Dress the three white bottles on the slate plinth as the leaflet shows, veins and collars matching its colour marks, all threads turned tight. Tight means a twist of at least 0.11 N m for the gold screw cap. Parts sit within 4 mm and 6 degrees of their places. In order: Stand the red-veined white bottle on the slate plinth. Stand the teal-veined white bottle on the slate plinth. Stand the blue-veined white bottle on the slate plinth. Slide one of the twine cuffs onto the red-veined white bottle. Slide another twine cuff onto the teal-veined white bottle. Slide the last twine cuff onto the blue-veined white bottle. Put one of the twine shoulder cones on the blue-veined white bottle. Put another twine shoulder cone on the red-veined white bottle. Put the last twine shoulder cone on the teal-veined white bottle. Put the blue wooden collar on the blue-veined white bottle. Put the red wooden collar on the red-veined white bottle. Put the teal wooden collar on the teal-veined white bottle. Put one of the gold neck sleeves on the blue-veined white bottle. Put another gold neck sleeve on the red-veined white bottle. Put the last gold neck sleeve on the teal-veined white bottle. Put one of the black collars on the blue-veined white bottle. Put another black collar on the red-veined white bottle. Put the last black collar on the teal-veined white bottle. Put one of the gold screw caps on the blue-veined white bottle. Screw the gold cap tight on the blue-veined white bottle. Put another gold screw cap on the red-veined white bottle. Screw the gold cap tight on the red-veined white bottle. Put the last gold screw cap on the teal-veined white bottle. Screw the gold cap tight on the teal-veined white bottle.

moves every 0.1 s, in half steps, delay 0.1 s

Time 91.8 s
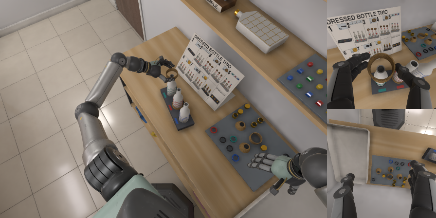C564 R593681272500600499429501570126t500425645i523574647m500574647r477574647e602593198 L507725415580557518518506402061t500540645i523465647m500461647r477404635e413692338

L500570500
L500564497
L502554496
L502548496
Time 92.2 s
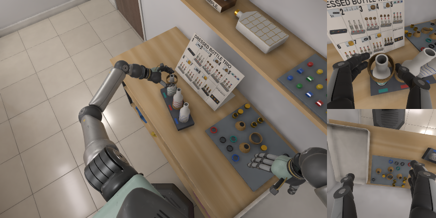C564 R593681272500600499429501570126t500425645i523574647m500574647r477574647e601593198 L507740415580557518518506402061t500540645i523465647m500461647r477404635e415697336

L502548496
L500552497
L499564496
L500570497
